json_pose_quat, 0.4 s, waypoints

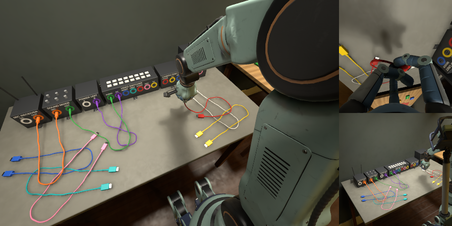R 436 -74 99, 21 -13 -97, 84 -48 25, 14, tips 0 28 102, 8 -1 130, -8 -2 130. Base. Camera 48 179 589, 56 -25 -79, -41 -91 0
{"arm": {"position": [0.436, -0.074, 0.099], "rotation": [0.111, 0.859, 0.496, 0.057], "gripper": 0.014, "thumb": [0.000, 0.028, 0.102], "index": [0.008, -0.001, 0.130], "middle": [-0.008, -0.002, 0.130]}, "base": [0.000, 0.000, 0.000]}

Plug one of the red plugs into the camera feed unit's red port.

{"arm": {"position": [0.530, -0.064, 0.093], "rotation": [0.120, 0.729, 0.670, 0.076], "gripper": 0.011, "index": [-0.005, -0.002, 0.122], "middle": [0.007, -0.003, 0.119]}}
